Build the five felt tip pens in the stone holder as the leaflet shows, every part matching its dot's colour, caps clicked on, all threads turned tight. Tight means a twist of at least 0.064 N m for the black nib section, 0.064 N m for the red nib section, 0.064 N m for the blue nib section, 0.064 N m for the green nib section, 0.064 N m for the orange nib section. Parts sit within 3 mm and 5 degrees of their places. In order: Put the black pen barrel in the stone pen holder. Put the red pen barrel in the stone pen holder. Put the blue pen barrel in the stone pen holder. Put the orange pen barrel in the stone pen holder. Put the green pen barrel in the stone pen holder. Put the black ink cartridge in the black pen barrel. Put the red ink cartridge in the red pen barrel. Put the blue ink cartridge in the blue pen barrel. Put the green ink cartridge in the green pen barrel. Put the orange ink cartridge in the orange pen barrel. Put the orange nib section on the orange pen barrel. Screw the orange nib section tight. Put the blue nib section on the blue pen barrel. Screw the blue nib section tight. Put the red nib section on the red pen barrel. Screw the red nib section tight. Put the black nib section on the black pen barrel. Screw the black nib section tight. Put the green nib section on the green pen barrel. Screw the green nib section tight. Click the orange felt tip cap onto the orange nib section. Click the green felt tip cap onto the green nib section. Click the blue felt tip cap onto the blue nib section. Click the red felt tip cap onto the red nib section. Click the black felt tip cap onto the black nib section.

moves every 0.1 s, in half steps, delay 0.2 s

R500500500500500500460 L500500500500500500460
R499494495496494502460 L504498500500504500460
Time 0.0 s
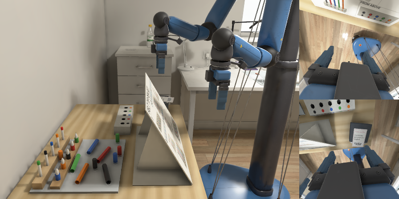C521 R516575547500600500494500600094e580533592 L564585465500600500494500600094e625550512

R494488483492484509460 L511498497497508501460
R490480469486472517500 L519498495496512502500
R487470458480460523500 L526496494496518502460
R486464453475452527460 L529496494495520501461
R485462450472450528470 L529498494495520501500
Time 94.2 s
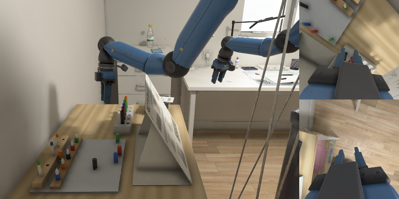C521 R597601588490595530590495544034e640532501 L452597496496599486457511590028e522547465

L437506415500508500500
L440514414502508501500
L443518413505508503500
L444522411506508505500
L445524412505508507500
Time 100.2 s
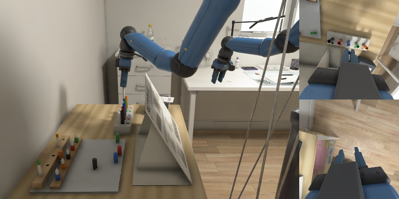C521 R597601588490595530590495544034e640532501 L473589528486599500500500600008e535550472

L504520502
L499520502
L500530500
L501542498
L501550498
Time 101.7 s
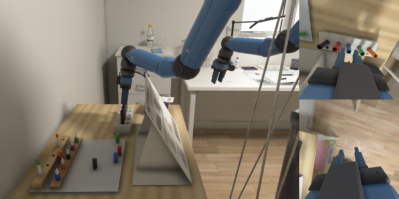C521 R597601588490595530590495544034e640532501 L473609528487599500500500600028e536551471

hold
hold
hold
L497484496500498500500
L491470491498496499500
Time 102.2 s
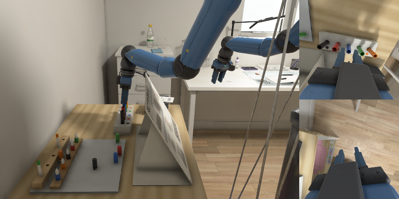C521 R597601588490595530590495544034e640532501 L473609528487599500500500600028e536551471

L471466472495490497500
L454470450492486494500
L441476435493484492500
L436480423491484491500
L437484417490486493500
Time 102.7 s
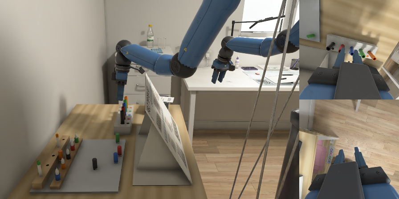C521 R597601588490595530590495544034e640532501 L467602522489599496494504600028e532550471

L441486412492488494500
L445488410495492493500
L448492407496494494500
L451494406
L454498405499498497500
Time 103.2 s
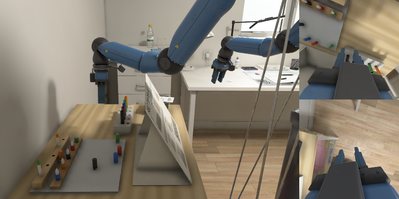C521 R597601588490595530590495544034e640532501 L450598499498599488482511598028e521546467

L456500404498498499500
L457504402498496499500
L459508403500496500500
L462508402
L464510402501496503500
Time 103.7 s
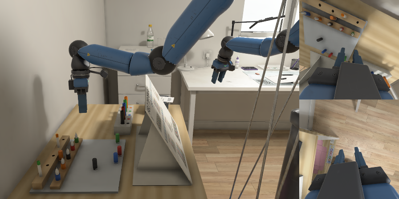C521 R597601588490595530590495544034e640532501 L436599470501599487479513597028e512543455

L464512402502496505500
L466514402504496506500
L466514402505498507500
L467516401504498509500
L469516402505498512500
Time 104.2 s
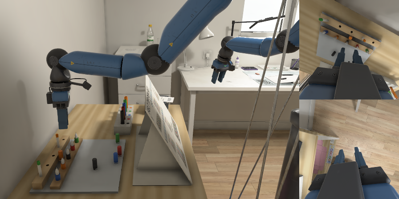C521 R597601588490595530590495544034e640532501 L426602443498599490475509596028e506540444

L471518407505498512500
L476520414505498512500
L484522438504498509500
L491522464502500505500
L496512487500500504500
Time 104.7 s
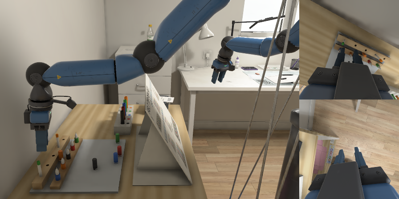C521 R597601588490595530590495544034e640532501 L418608417489599496473501596028e502535432

hold
hold
L500500500
hold
hold
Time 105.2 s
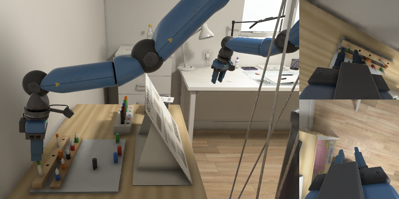C521 R597601588490595530590495544034e640532501 L417610415486599496473500596028e502535431

L501510498
L501522498
L500524500
L500520500
L500510500
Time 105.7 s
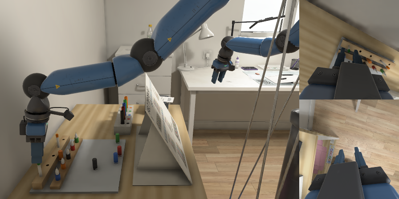C521 R597601588490595530590495544034e640532501 L417613414487599496473500596028e500533431

hold
hold
L502500501500500500472
hold
hold
hold
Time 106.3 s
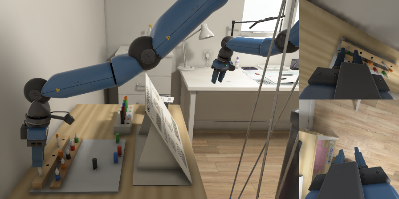C521 R597601588490595530590495544034e640532501 L417615414486599496473500596028e500533431

hold
hold
L501490498
L500472500
L499460502
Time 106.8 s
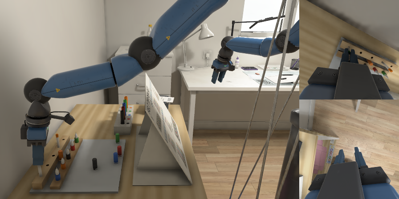C521 R597601588490595530590495544034e640532501 L417615414487599496473500596008e500533431

L500454504
L507454521499502497500
L514456547499504493500
L521458573500504491500
L528462588498506490500
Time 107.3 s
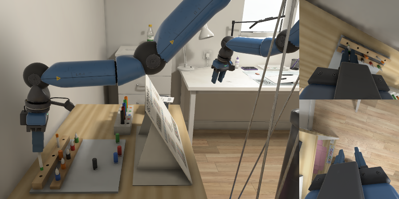C521 R597601588490595530590495543034e640532501 L418603420488599496474501597008e504537434

L531466594497506492500
L533468595499506493500
L536470594499506493500
L537472597501506494500
L537476597502506496500
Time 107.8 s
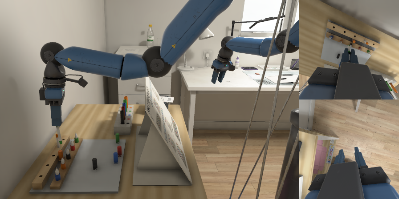C521 R597601588490595530590495543034e640532501 L427593445495600494480505598008e510542445

L538478595501506498500
L539480596501506498500
L541482597504508497500
L541484597503508499500
L545488594503506499500
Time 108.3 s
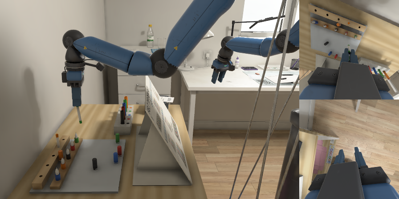C521 R597601588490595530590495543034e640532501 L438587472497600495486504599008e516546455

L546492592504506500500
L545494594504506500500
L547496593502506501500
L549498594502506501500
L549500594501506503500
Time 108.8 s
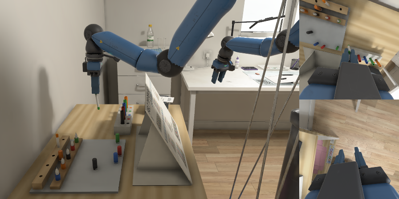C521 R597601588490595530590495543034e640532501 L451585498496600498492502600008e522547464

L547498593503506504500
L548498591502506505500
L546500590501504507500
L547504589501504507500
L545506585501504507500
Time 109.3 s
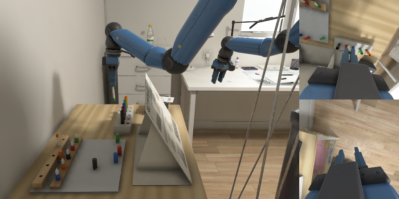C521 R597601588490595530590495543034e640532501 L463585521492600499497501600008e526547472

L537510570502504505500
L523516543503502504500
L513516520503502504500
L504508504
L500502500500500500500
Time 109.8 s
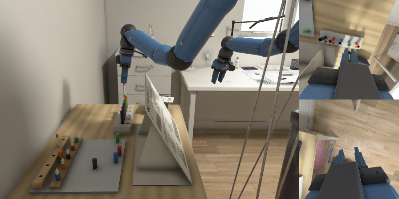C521 R597601588490595530590495544034e640532501 L473588540487599500500500600008e531546480

hold
L500498500
hold
L501500498
L501508498
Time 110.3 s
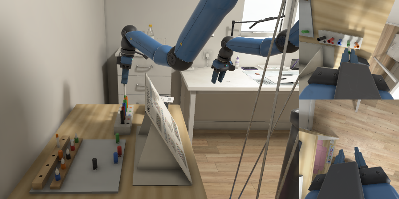C521 R597601588490595530590495544034e640532501 L473589540486599500500500600008e532546480

L501516498
L503518499
L502520501
L499530502
L500542500
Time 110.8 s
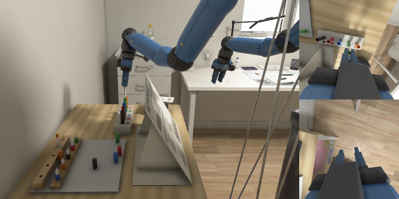C521 R597601588490595530590495544034e640532501 L473592540486599500500500600008e532546480

L500550500
L500554500
L501550498
L501538498502500501520
L501520498
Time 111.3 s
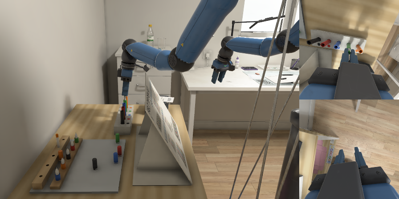C521 R597601588490595530590495544034e640532501 L473606540486599500500500600008e533547479

L500506500500500500500
hold
L500498500
hold
hold
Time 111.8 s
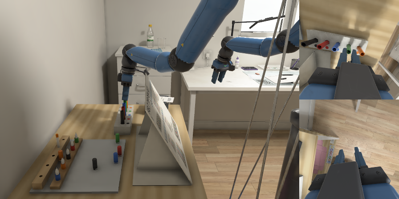C521 R597601588490595530590495544034e640532501 L473609540486599500500500600028e533547479

hold
L497484496
L494470490
L479468470500498496500
L462474450499496493500
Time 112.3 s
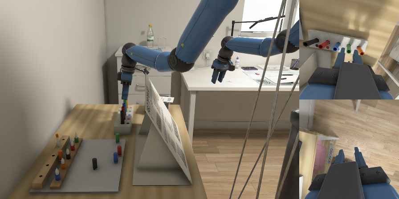C521 R597601588490595530590495544034e640532501 L472606539486599500500500600028e533547478

L450480435499494493500
L445484423499492493500
L441486417498492495500
L440488419499492497500
L442490419499492497500
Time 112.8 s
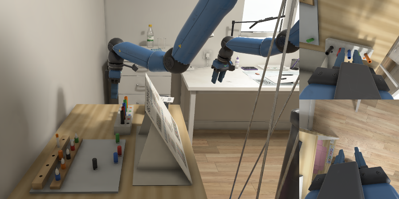C521 R597601588490595530590495544034e640532501 L460601523492600499495501600028e528547474

L441490417498492499500
L441494417497492501500
L441500417497492501500
L442504415499492502500
L445508414498492504500
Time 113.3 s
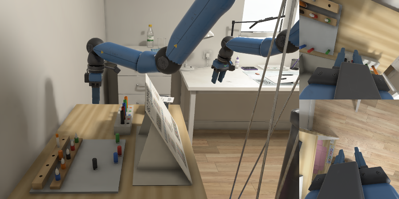C521 R597601588490595530590495544034e640532501 L442599498494600497487502599028e518545465

L446512415498492504500
L446514415498492504500
L446516415500492504500
L447518418500492504500
L450520421501492507500
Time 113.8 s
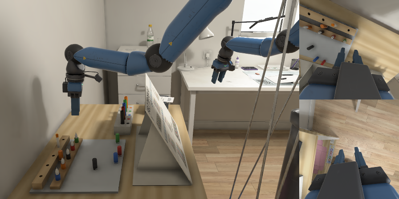C521 R597601588490595530590495544034e640532501 L428602476492600496480502598028e511542458

L457524429501492507500
L471526452500494504500
L482522473500498504500
L494514490
hold
